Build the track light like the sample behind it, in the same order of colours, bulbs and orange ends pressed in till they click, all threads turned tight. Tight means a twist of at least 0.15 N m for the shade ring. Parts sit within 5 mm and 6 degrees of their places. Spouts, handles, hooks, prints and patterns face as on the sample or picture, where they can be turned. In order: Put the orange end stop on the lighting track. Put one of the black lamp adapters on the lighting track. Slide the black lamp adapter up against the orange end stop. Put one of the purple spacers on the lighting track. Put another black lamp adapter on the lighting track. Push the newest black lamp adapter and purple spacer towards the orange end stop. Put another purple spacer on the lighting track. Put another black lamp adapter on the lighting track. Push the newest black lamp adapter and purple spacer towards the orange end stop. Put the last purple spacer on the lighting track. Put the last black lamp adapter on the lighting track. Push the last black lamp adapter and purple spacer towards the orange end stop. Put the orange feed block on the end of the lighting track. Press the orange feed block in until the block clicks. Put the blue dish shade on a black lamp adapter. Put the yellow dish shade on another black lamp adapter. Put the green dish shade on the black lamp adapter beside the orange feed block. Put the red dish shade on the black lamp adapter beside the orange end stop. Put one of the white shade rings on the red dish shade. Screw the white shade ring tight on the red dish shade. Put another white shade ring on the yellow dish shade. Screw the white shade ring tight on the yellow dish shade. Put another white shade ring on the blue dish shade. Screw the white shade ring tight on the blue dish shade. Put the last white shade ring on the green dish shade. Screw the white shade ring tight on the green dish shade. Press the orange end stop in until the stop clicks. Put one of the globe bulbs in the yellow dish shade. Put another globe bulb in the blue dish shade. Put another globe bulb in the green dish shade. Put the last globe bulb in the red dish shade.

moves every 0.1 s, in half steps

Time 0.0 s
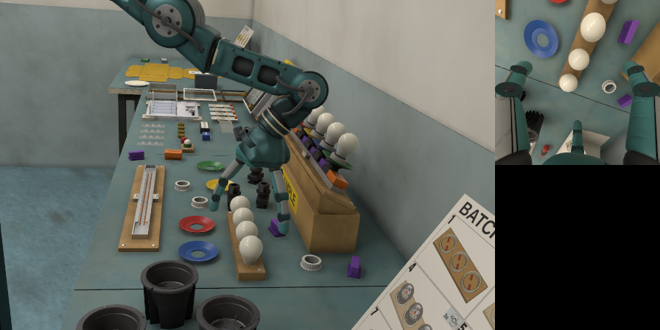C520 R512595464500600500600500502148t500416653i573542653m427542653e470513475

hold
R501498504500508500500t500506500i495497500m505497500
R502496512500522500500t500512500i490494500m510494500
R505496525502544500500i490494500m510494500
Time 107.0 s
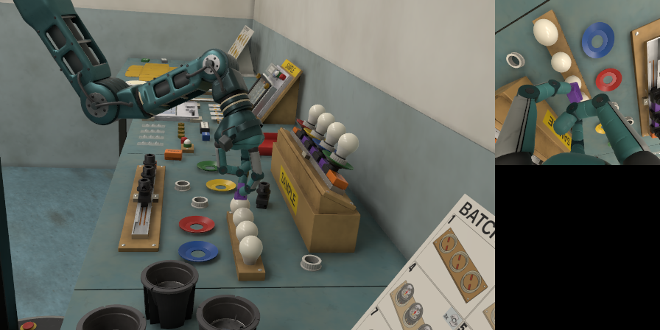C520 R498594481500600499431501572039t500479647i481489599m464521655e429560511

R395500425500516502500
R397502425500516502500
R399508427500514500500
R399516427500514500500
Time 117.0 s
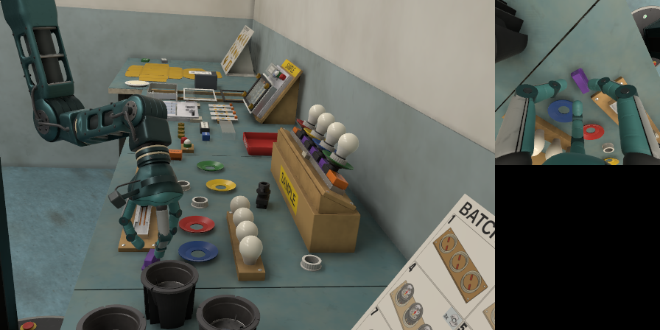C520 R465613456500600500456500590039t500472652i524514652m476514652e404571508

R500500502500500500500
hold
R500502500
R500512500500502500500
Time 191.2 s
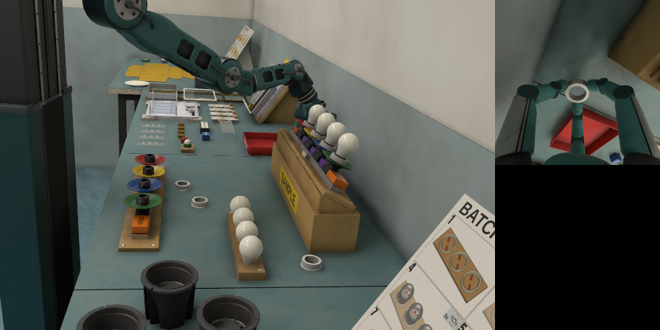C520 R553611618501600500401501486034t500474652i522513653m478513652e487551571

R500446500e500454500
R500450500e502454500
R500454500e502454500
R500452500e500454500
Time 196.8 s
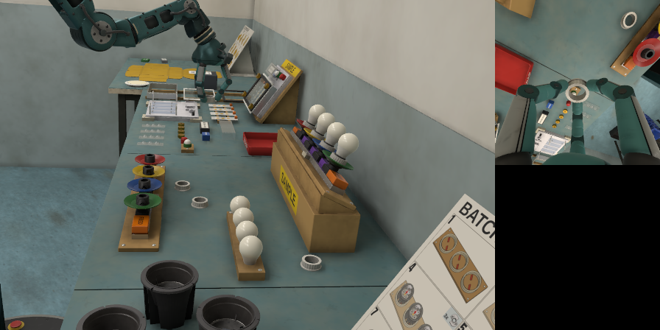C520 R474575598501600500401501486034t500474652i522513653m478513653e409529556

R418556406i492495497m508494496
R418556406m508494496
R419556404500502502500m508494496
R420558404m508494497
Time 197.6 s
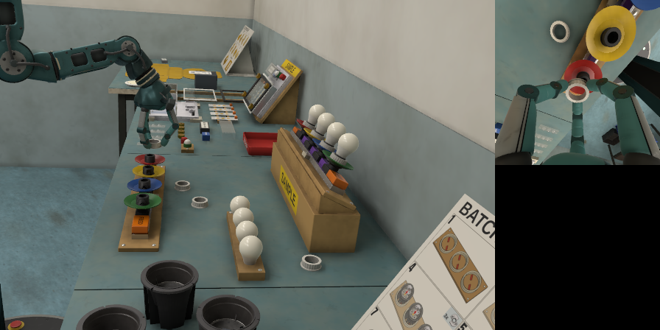C520 R443599562500600500401500487034t500474652i522513653m478513653e372544524

R486528484m508494497
R497514495m508494496
Rm508494496
Rm508494496
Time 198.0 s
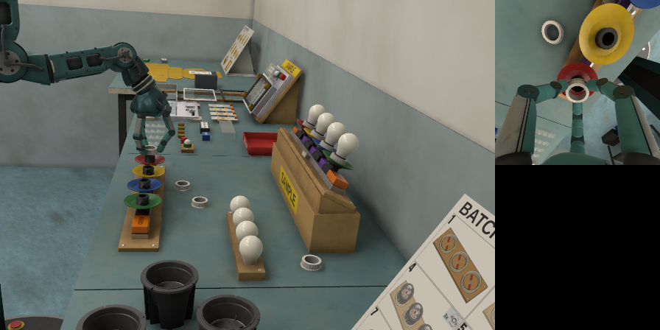C520 R442602561500600500401500487034t500474652i522513653m478513652e370544522

Rm508494497
Rm508494497
Rm508494497
Rm508494497
Rm508494497
Rm508494497
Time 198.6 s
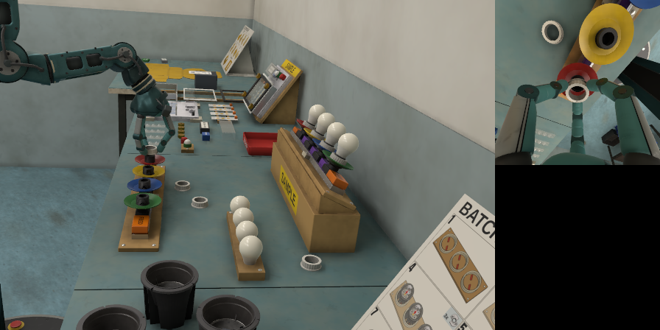C520 R442602561500600500401500487034t500474652i522513653m478513653e370544522

R500510500m508494496
R500520500m508494496
R500524500m508494496
R500524498500504500500m508494497
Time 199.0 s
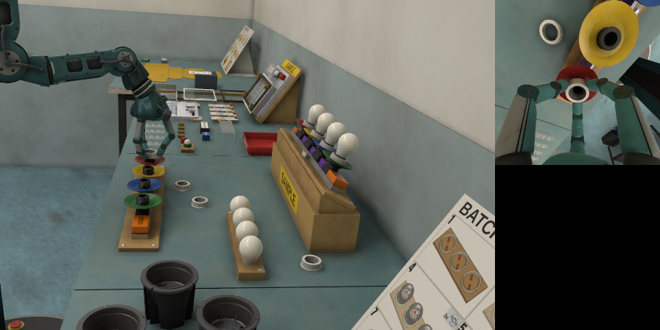C520 R442605561500600500401500487034t500474652i522513653m478513652e370544522

R500516500500534500500m508494497
R500506500500570500500m508494497
R500504502500592500500m508494497
R502504502500596500500m508494497
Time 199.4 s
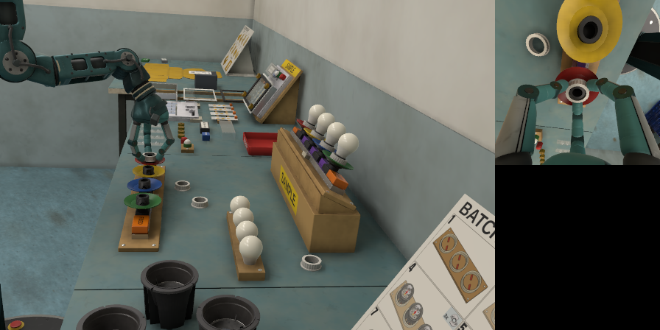C520 R442607561500600500404500529034t500474652i522513653m478513652e374544525

R502504502500596500500m508494497
R502502500500592500500m508494497
R500502500498562500500m507494497
R500502502498526502500m508494497
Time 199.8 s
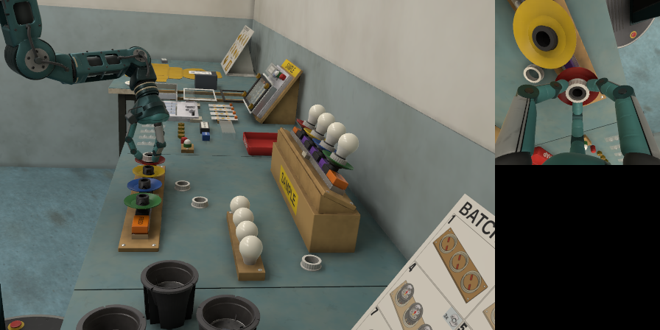C520 R442607561501600500437500578034t500474652i522513653m478513653e381543531

Rm508494497
Rm508494497
Rt500505498i493496497m506495497
Rt500502499i497498499m502498499
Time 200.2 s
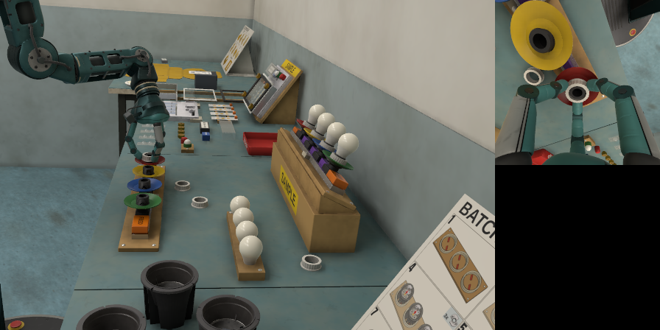C520 R442607561500600500439500579034t500474652i522513653m478513653e382543532

R500500500500500498500t500499500i501500500m499500500
R500498500t500499500i501501500
Rt500498500i502501500m498501500
R500498500500500498500t500498500i502501500m498501500
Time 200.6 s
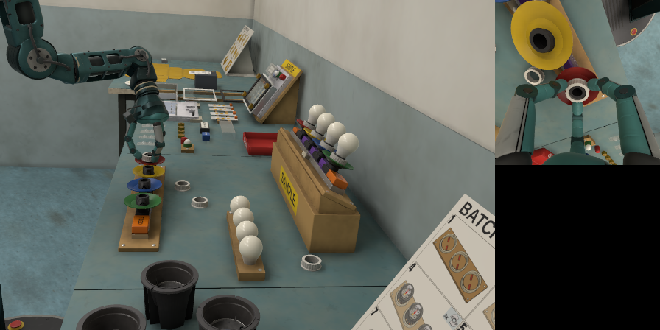C520 R442607561501600500439501579038t500472652i524514653m476514653e382543532

R500496500501500496500t500495500i505503500m495503500
R500496500501500494500t500490500i509505500m491505500
R502496500501500494500t500489501i510506500m490506500
R504496501503500492500
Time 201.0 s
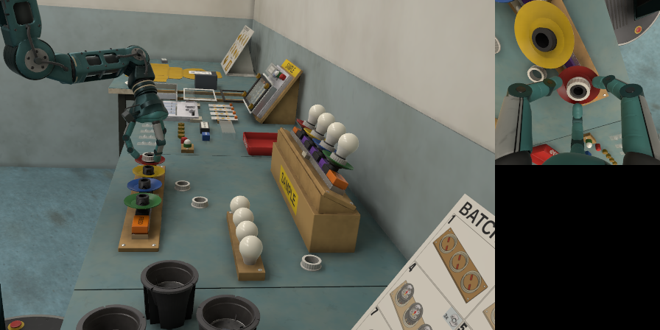C520 R443606561505600500439503579058t500462653i532519653m468519653e380543531

R506498501503500492500t500496500
R508500501501500494500
R512500502501500494500
R516498504
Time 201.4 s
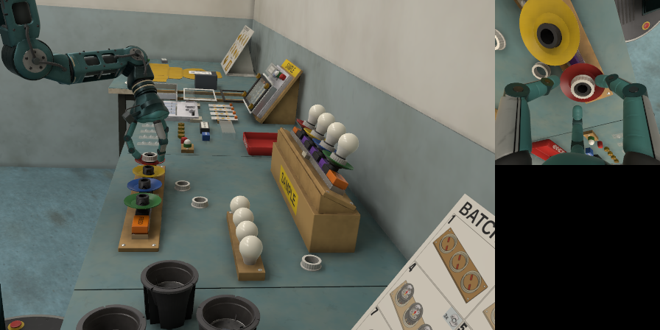C520 R445606562510599502439505579064t500460652i535520653m465520653e380544530

R516500504
R514500518
R514500532
R523498536i498499499
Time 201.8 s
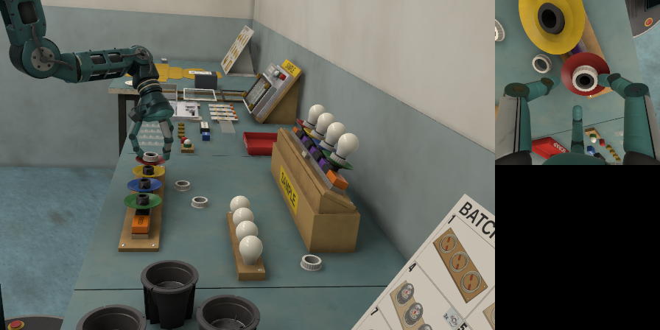C520 R448606566510599502439505579066t500460652i538522653m465520653e383543533

R532500529i496498499
R541500512i495497499
R543498496i494496499
R536498477
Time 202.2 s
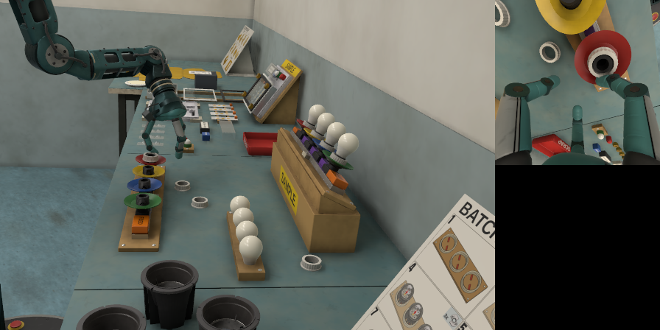C520 R456605568510599502439505579064t500460652i535520652m465520653e389541538

R524500461
R509502451
R493502449498500500500
R478504457i503502501
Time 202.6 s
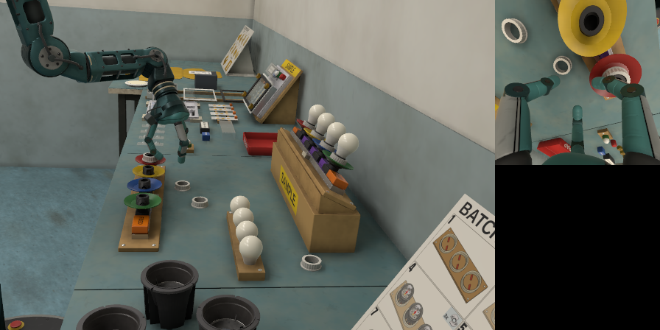C520 R457605559510599501440505580060t500460652i530517651m465520653e388542535

R468504467i505503501
R460504486i506503501
R459502506i505503501
R464502525i502501501
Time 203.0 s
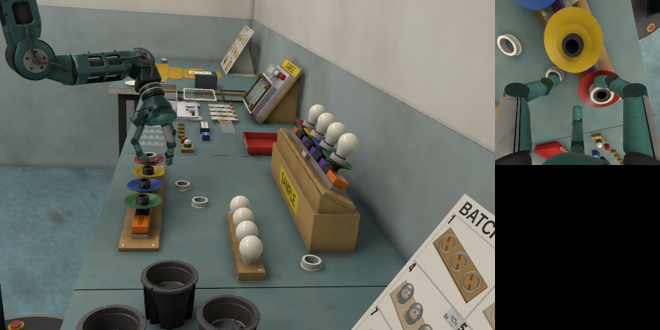C520 R449606557510599501439506579064t500460652i535520652m465520653e381543530

R472502541
R489500551
R507500551
R524500542i497498499
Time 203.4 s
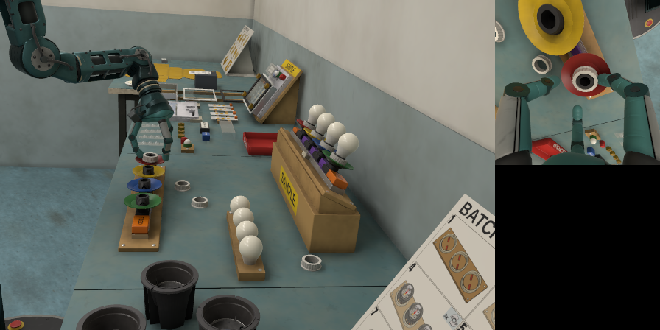C520 R448606566510599501439506579067t500460652i538522653m465520653e383543533

R534500529i496498499
R541498512i495497499
R543498494i494497499
R538498477
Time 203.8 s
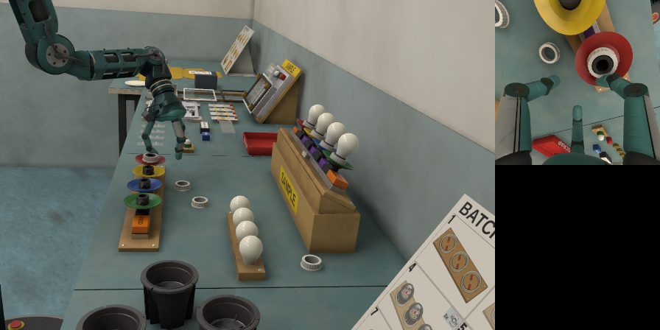C520 R456606568510599501440505580064t500460652i535520652m465520653e389541538

R526500461i495497499
R511502453
R495502449i501500500
R478502455i503502501
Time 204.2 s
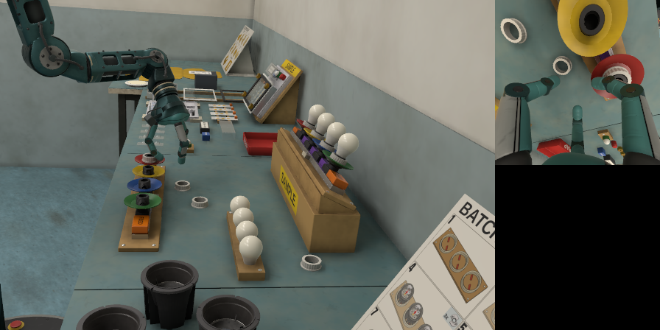C520 R458606559510599501440505580060t500460652i530517651m465520653e388542535

R466502467i505503501
R461502489i505503501
R461502507
R464502525
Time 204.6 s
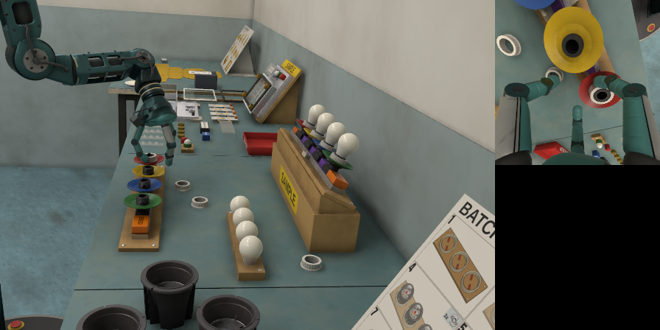C520 R449606556510599501439506579063t500460652i534519652m465520653e381543530

R472502541i503502501
R487500537
hold
Ri498499500
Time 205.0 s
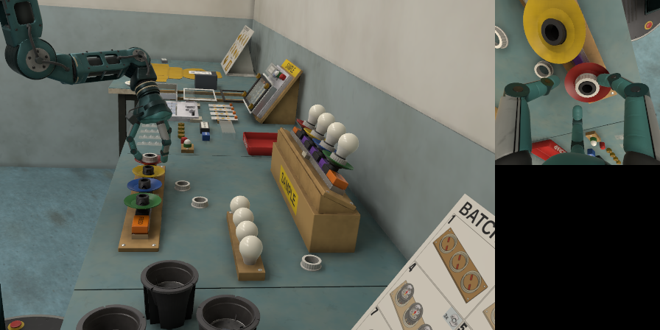C520 R446606562510599501439506579067t500460652i538522653m465520653e381543531

R502500500i497498499
Ri496498499
Ri495497499
hold
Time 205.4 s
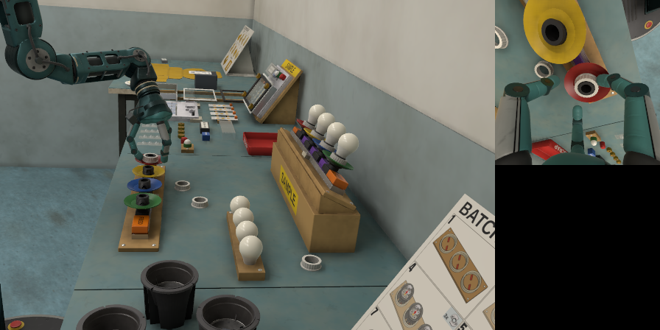C520 R447606562510599501439505579066t500460652i537521653m465520653e381543531

Ri495497499
R501500504
R506500517i495497499
R509500534
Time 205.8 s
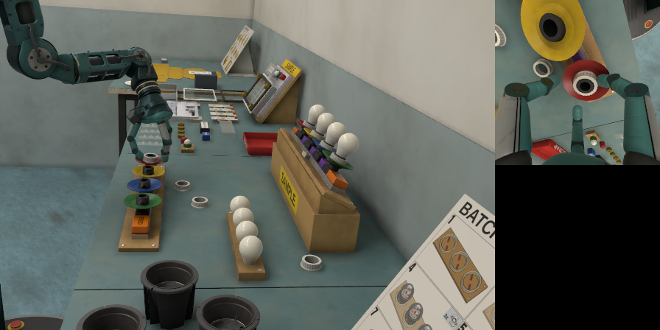C520 R447606564510599501439505579066t500460652i537521652m465520653e382543532

R523498538i494497499
R534498529
R543498512i494496499
R543498494
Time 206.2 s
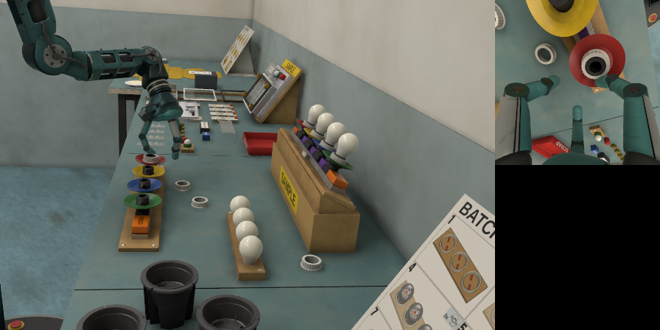C520 R454606569510599501440505579063t500460652i534520652m465520653e388542538

R536498475i495497499
R526500461
R511502453i500500501
R495502451i502501501
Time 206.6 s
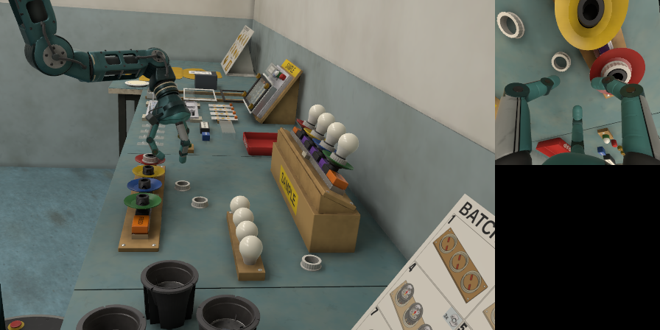C520 R458606561510599501440505579059t500460652i529517651m465520653e389541536

R479502459i504502501
R470500472i505503501
R461500489i505503501
R459502506
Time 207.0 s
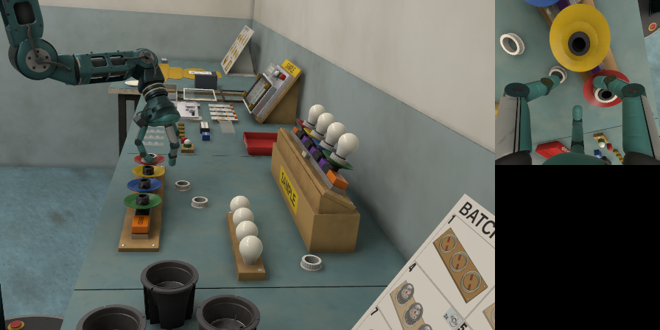C520 R451606556510599501439505579062t500460652i532519652m465520653e383543531

R464502525
R474502541i503502500
R487500537
hold
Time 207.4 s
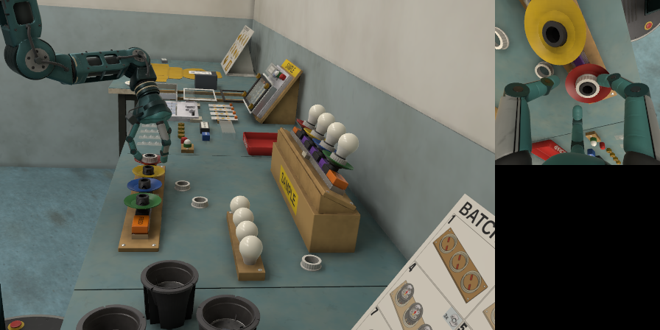C520 R446606562510599501439506579066t500460652i538522653m465520653e381543531

hold
Ri497498500
Ri496498500
hold
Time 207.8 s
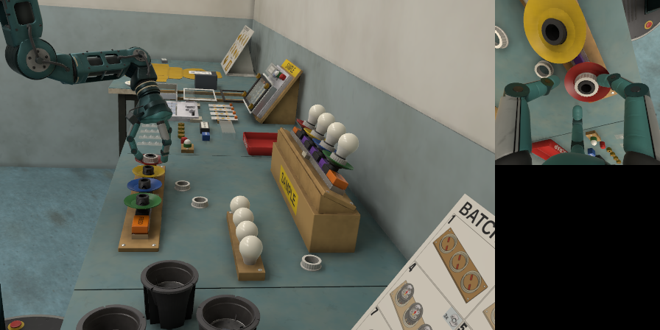C520 R447606562510599501439505579066t500460652i537522653m465520653e381543531

Ri496497499
hold
R502502502i495497499
R506500517
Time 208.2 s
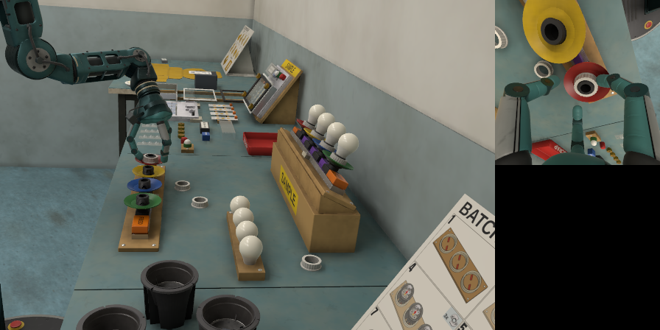C520 R447606562510599501439505579065t500460652i537521652m465520653e381543531

R509500534
R521498537i494497499
R534498529
R542498514i494496499
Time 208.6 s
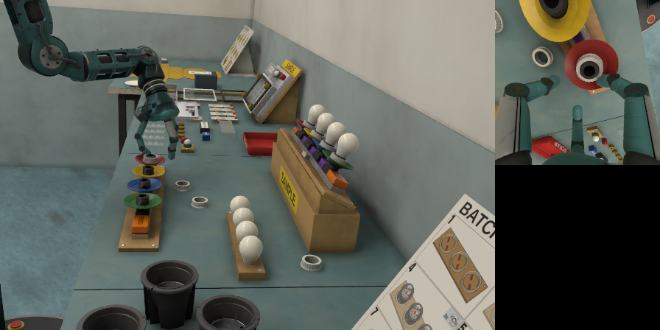C520 R451606569510599501439505579065t500460652i536521652m465520653e386542537

R543498496
R536500477i495497499
R525500463
R510500455i500500501
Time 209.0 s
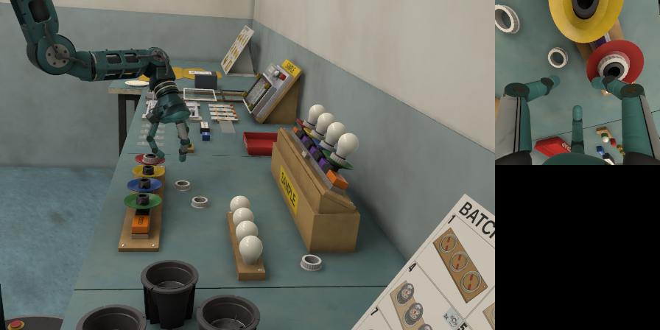C520 R458606564510600501440505579060t500460652i530517651m465520653e390541538

R496500453i502501501
R481502459i504503501
R472502470i505503501
R463502487i506503501
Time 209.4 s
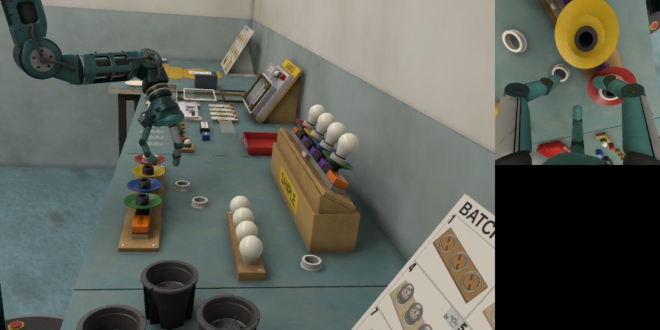C520 R454606556510599501439505579062t500460652i532519652m465520653e384543532

R459502502i506503501
R462500523i503502500
R470500538
R477496537
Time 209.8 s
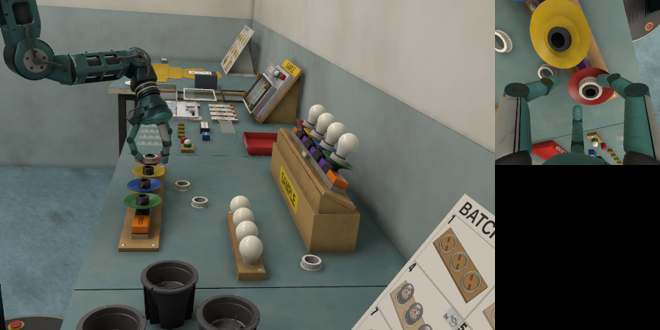C520 R446606560510599501439506579066t500460652i537522653m465520653e381543531

R480492526500498500500
R485494508499480506500i498499500
R486500496496458514500
R491500491496436514500
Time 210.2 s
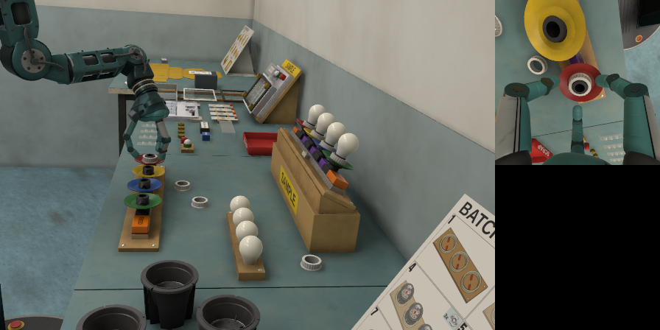C520 R443605562504600501424503565065t500460652i536521653m465520653e379544530

R493500493496420512500
R497500495497412506500
R498502500498412502500
R500500500500410500500
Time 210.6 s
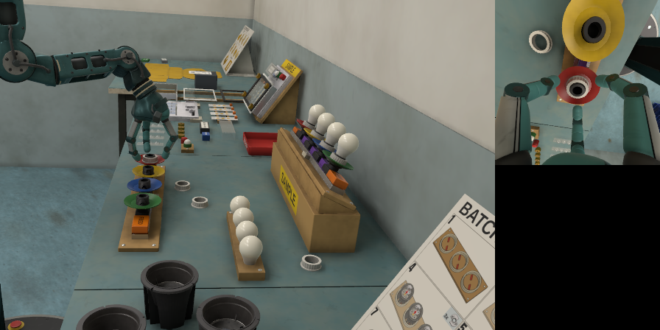C520 R442606562500600500400500507065t500460652i536521653m465520653e373544524

R500500498500414498500
R502498498500440498500
R500500498500470500500
hold
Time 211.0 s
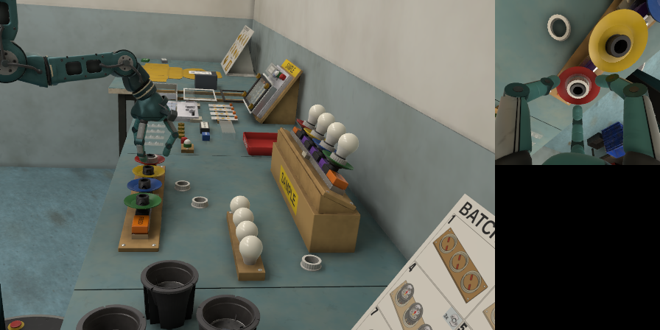C520 R442605561500600500405500470065t500460652i536521653m465520653e369544522

R500500500500498500500
R500500500
hold
hold
R500504500t500505500i495497500m505497500
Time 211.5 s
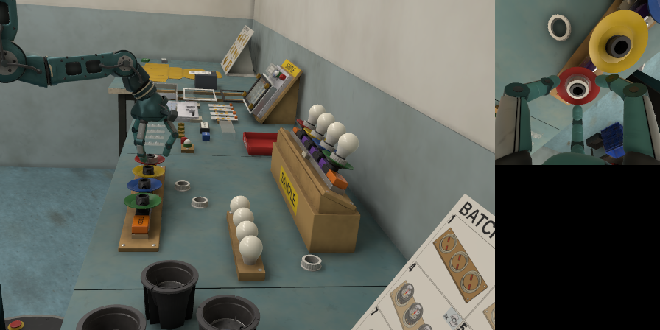C520 R442605561500600500405500470064t500460652i535520653m465520653e369544522

R500508500t500510500i491495500m510494500
R500508502t500512500i489494500m511494500
R500506500t500512500i489494500m511494500
R500506500t500512500i489494500m511493500
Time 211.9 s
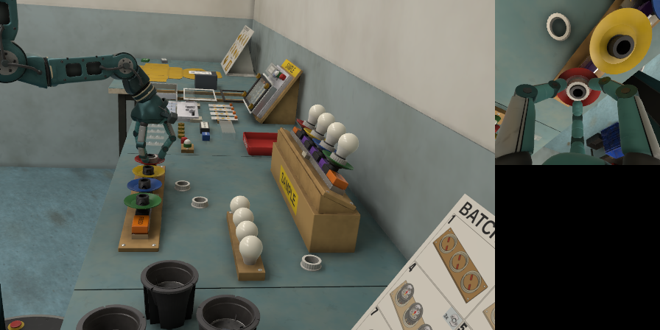C520 R442607561500600500405500470038t500473652i524514653m476514653e369544522

Rt500503500i497498499m502499499
R500504500t500505498i492495496m508495496
Rt500512494i482490490m518490490
Rt500519491i475486486m525486486
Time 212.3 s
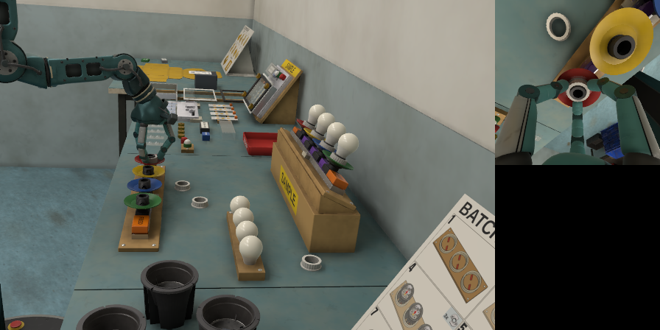C520 R442608561500600500405500470034t500475652i523513652m478513652e369544522

R500502500500504500500
R498502500500522500500t500517492
R498500500500544500500
R500500500500554500500
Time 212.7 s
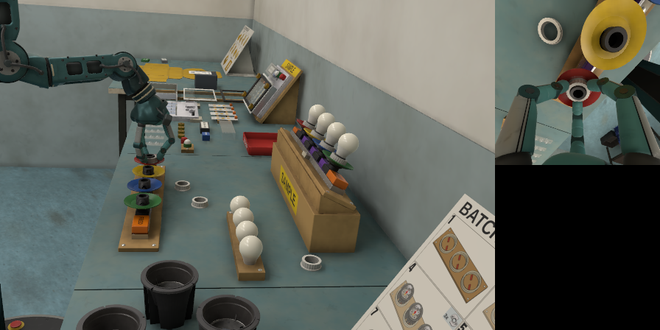C520 R442608561500600500400500490033t500476652i523513652m478513652e370544522

R502500500500556500500
R500500502500556500500
R500500502500556500500
R500500502500556500500
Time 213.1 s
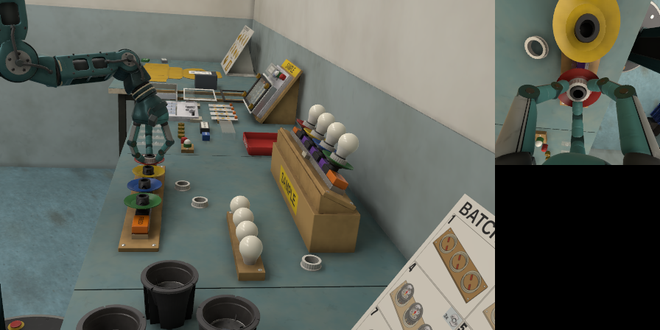C520 R442608561501600500405501531033t500476652i523513652m478512652e374544525

R500500502500556500500
R500500502500556502500
R500500502500556502500
R500500502500556500500
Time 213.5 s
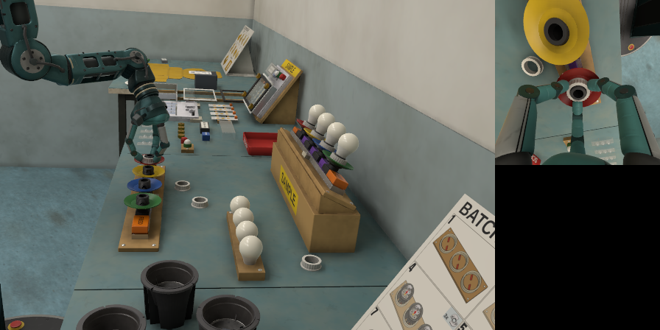C520 R442608561500600499425501566034t500476652i523513652m479512652e379544529

R500500502500558500500
R500500502502558500500
R500500502502554500500m522488488
R500500500500500500500
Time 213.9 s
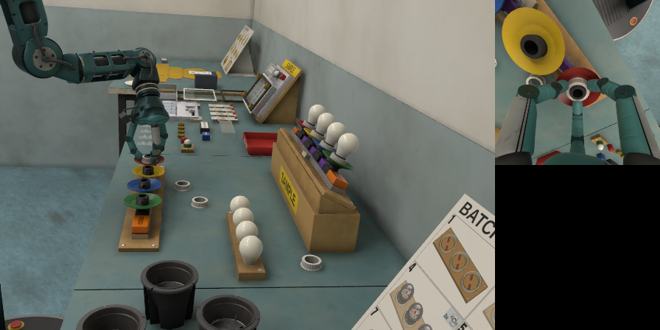C520 R442608561501600500453501588033t500475652i522513652m480512652e384543534

hold
hold
hold
hold
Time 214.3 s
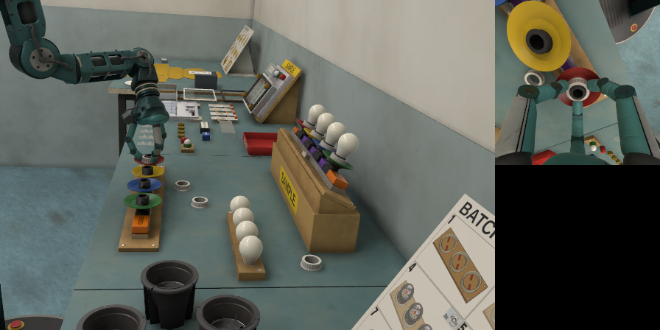C520 R442608561501600500444501583033t500475652i522513652m480512652e383543533

Rt500517492i478487488m521489489
Rt500508497i489494496m510495496
Rt500499500i500500501m500500501
R500500500500502500500i501500500m499500500
Rt500499500i501501500m499501500
R500502500500502500500t500499500i501501499m499501499
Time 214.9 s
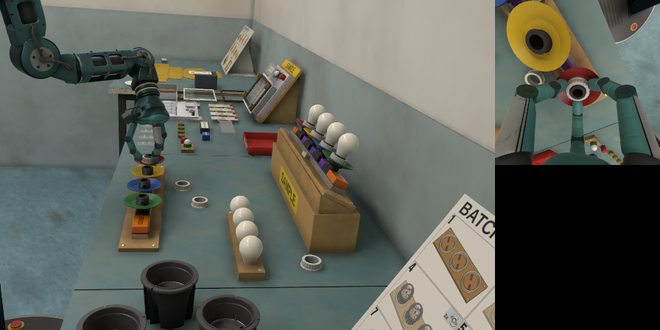C520 R442608561501600500445501583037t500473652i524514652m478513652e383543533

R500498500t500497500i502501500m497501500
R500482500t500490500i508505500m490506500
R504464499500498500500t500490500i508505500
R518462499500484500500t500493500i506503500
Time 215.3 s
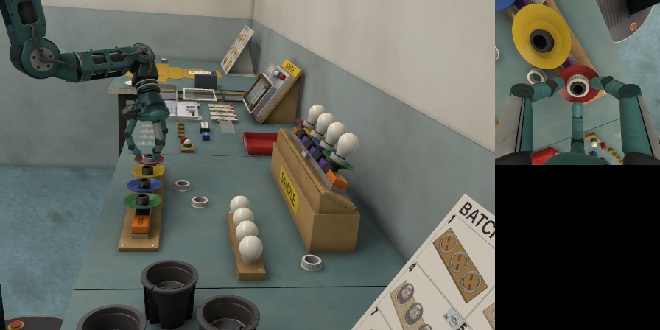C520 R443604561501600500445501583052t500465652i530517652m471517652e383543533

R537472495500466500500
R557486494500442502500
R572498490500424502500
R575506480500414500500
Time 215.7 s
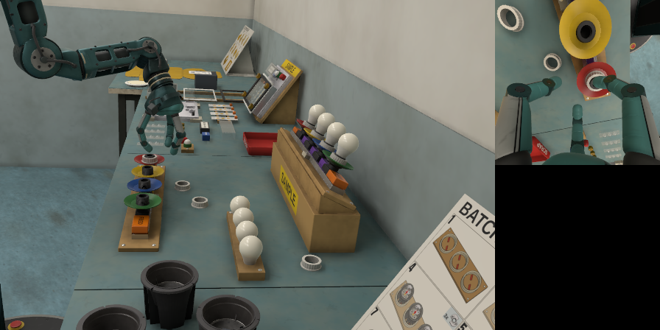C520 R453600560499600500417499556058t500463652i532518652m468519652e385543532

R571512471500410498500
R551526467500416498500
R531540466502426498500
R515554476502450498500
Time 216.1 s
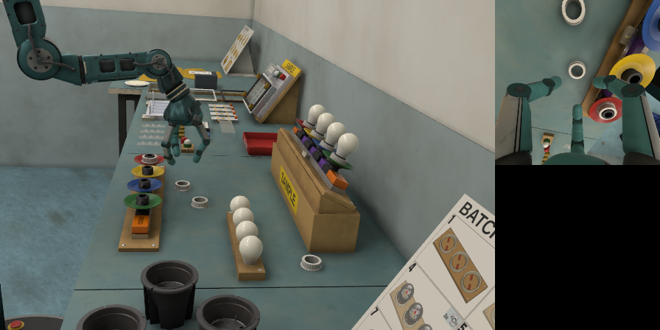C520 R465606553499600500400499499058t500463652i532518652m468519652e386543529

R508558489500474498500
R503546496500490498500
R500530500
R498514500
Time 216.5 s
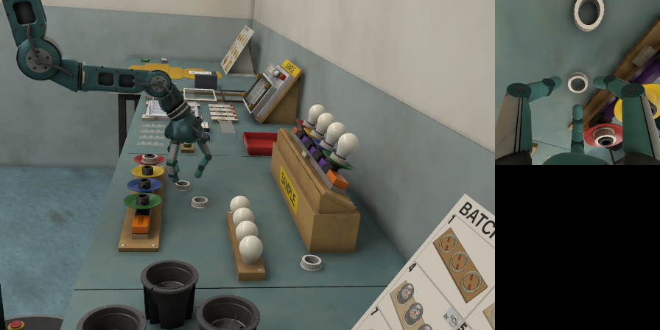C520 R466615552500600500401500487058t500463652i532518652m468519652e387543529

R498504500500500500500
hold
hold
hold
